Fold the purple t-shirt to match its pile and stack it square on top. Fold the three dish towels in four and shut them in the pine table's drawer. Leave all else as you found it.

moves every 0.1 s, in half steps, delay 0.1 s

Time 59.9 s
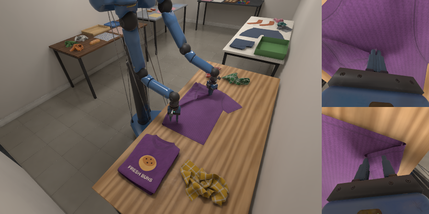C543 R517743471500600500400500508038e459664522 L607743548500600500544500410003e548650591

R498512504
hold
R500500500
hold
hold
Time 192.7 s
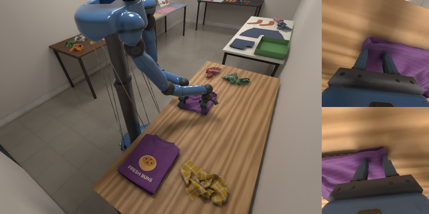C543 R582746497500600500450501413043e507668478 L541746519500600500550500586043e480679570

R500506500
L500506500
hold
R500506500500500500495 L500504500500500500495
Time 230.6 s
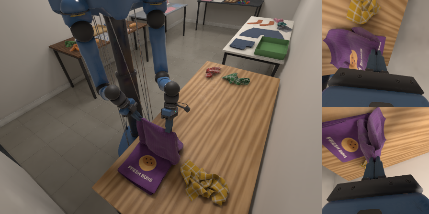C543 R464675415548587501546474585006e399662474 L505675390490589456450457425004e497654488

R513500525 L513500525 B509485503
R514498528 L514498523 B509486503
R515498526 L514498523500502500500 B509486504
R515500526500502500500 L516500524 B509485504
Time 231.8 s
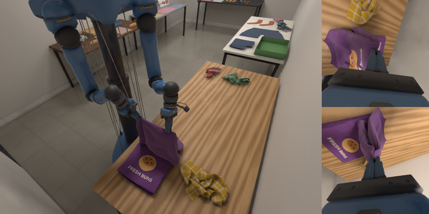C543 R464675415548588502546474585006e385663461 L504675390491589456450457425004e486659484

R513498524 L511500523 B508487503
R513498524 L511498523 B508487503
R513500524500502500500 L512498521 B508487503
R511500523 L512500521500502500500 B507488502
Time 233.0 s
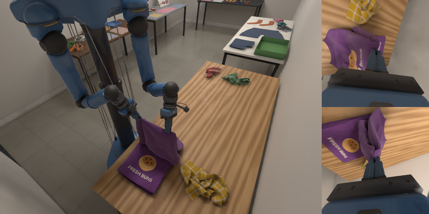C543 R463675415548588501546474585006e374663447 L504675390491589456450457425004e476661478

R511500519 L509500518 B506490502
R509500518500502500500 L507498517 B506490502
R507498517 L508498515 B506491502
R508498515 L508500515500502500500 B505491502
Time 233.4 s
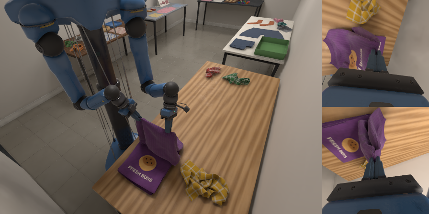C543 R463675415548588501546474585006e372663442 L504675390491589456450457425004e474661476

R508500515 L509500513 B505491502
R508500515 L509498513 B505492502
R508498515 L506498514 B505493502
R509498513501502498500 L505500512 B504493501
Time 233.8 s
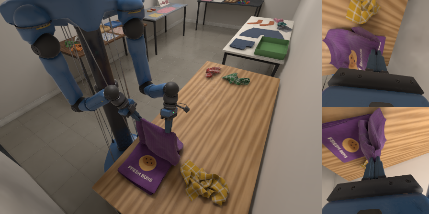C543 R463675414548588502546474585006e371663438 L504675390491589456450457425004e471662474

R507500513 L505500512500502500500 B504493501
R504500513 L505500512 B504493501
R503498511 L505500512 B504494502
R504498509 L504498509 B503495502
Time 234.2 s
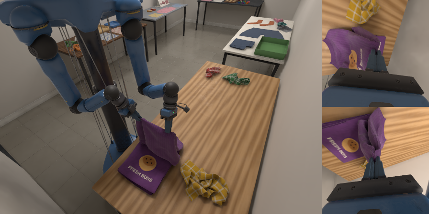C543 R463675415548588502546473585006e369663435 L504675390490589456449457425004e469662472

R506500510 L505498507 B503495501
R506500510 L507500508 B503495501
R504498509 L504500509 B503495501
R503498508 L503498506 B502496501
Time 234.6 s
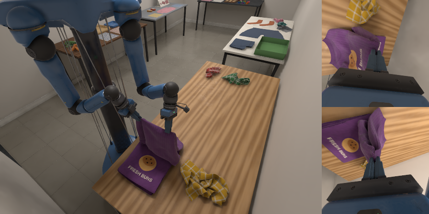C543 R463675414548588502545473585006e368663433 L504675390491589456450457425004e468662471

R503498506500502500500 L502498505 B502497500
R502498505 L502498505 B502497500
R502500505 L502500505 B502497501
R503500504 L503500504500502500500
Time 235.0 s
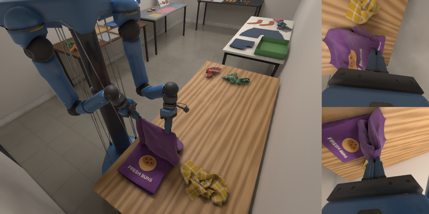C543 R463675414548588501546473585006e368663431 L503675389491589456450457425004e467662470

R501500503 B501499500
R501498503 L501500503
R501498503 L501500503
B500499501
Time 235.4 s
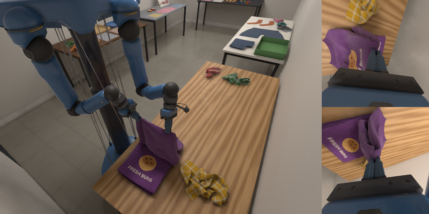C543 R463675414548588501546473585006e368663431 L504675389490589456449458425004e466662470

hold
hold
hold
hold
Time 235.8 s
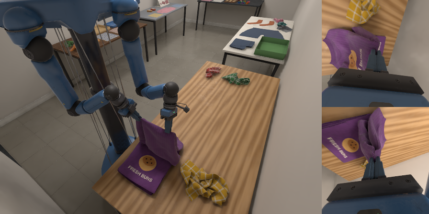C543 R463675414548588501546473585006e368663430 L504675390491589456449458425004e466662470

hold
hold
R497504494500500504500 L497504494503500499500
R491508486498500508500 L491508486508500497500
R490512481499500511500 L489512478514500496500
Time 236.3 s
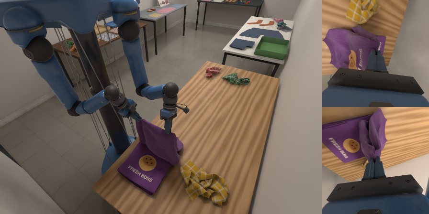C543 R462676413545589501547475585006e369663430 L503676388491591459449460424004e466662468

R486516475499500515500 L485516472516500495500
R485520472498500517500 L485518469516500495500
R485520472498500517500 L485520472517500498500
R484520474496502516500 L484520474517500498500
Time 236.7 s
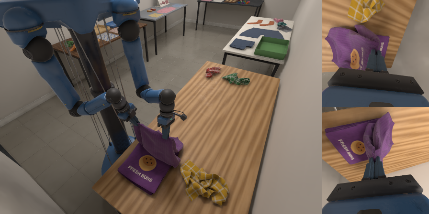C543 R460680408536593500549481585006e371663429 L500680382494595469448471420004e468661463

R483522473496502516500 L484520474516500495500
R483522473498500517500 L485522472516500495500
R483522473498500517500 L485522472516500495500
R484524471499500515500 L483522473516500495500
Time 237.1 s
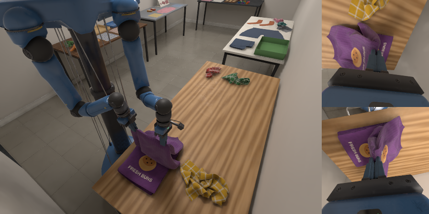C543 R456685401522598498551490585006e375662427 L496685375498599483448485416004e469658453

R482526470499500515500 L483524473515500497500
R482526470498500512500 L484526471512500499500
R484526471500500509500 L484526471507500499500
R482528470503500508500 L482528470
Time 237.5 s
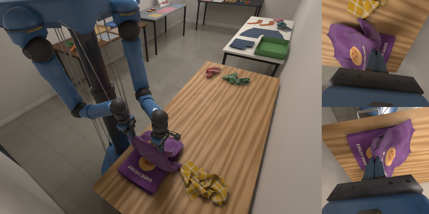C543 R452691394513599498552496585006e376662425 L493691369499600493448494415004e468655446

R482530470502500510500 L482528470503500499500
R482532470500500509500 L482530470504500500500
R483532468501500507500 L482532470505500498500
R480532469503500508500 L484534471505498498500
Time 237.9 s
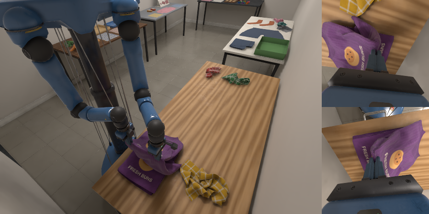C543 R448699387506600499552498585006e376662424 L489699362500600497448497415004e468652440

R480534469502500510500 L482532470504498500500
R482534470501498507500 L483532473504500500500
R483532473501498503500 L483532473504500497500
R482532475503500499500 L483534473504500497500
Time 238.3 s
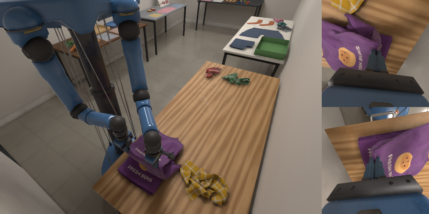C543 R444706381501600501551499586006e377662422 L485706356500600500448501414004e467649434

R482534475504500497500 L484534476504500497500
R484536474505500498500 L484534474504500497500
R484536474505500498500 L486534475504500497500
R484536474504500497500 L485536476505498496500
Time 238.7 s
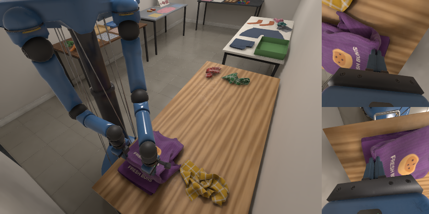C543 R440714375503600505551494586006e376662421 L481714350502600504448504414004e466643425

R485534476504500497500 L485534476505498496500
R489526483 L489526483504500497500
R492518489501498498500 L492518489
R496508495
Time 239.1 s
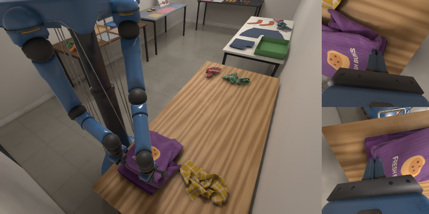C543 R438720371504600507551492586006e375661419 L479721346504600507449508414004e466636418

L498500499
hold
R500500500
hold
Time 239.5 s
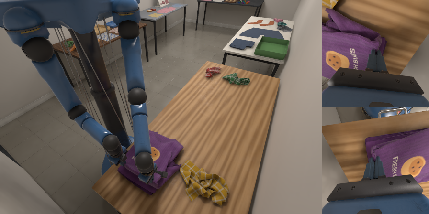C543 R437721371504600507550492586006e375661419 L479721346504600506449508414004e466634416

hold
hold
hold
hold
R500484500 L501484503
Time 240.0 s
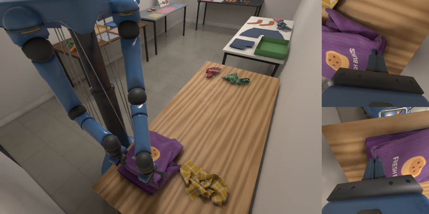C543 R437721370504600507550492586006e375661419 L479721346504600507449508414004e465634416

R502466501497500501500 L503466504499498502500
R502452501495500502500 L504452505498498504500
R502442501494498503500 L503442506496498503500
R504438500494498503500 L502440505496498503500
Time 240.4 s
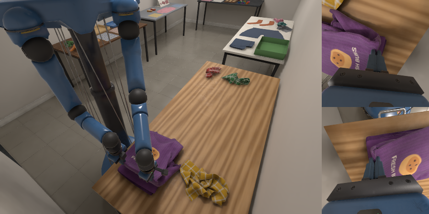C543 R438715370504600505551494586006e375662420 L479715346503600505450506414004e466638420

R503442499494498503500 L503442504496496503500
R501448498494498503500 L504444502496496503500
R499450497492498503500 L502448501496498503500
R500452496486496501500 L501452498494496503500
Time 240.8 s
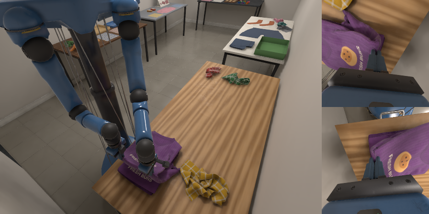C543 R438702370501600500549499587006e377661419 L480701347501600502452502412004e466642425

R501454494481496501500 L501454498494494503500
R498458495480496503500 L501458498494494503500
R497460494480494503500 L499460497494496503500
R496462491480494503500 L499462497494496503500
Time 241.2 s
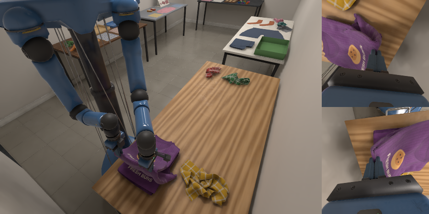C543 R438691369500599487547511588006e377661420 L480691347498600497455496411004e466644426

R497464489478496502500 L501462498494494503500
R497464489478496502490 L501462498492494503500
R497464489480494503500 L501464498492494503500
R497462489480494503500 L501464498494494503500
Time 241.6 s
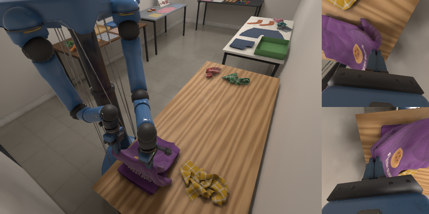C543 R438683367499596472543526587006e377661422 L480683346496600491458490410004e467644427

R497462489478496502500 L502462496494494503500
R495460488478496502500 L500460496494494503500
R496458486478494502500 L499460497494494503500
R496456486480494503500 L499456497491494504500
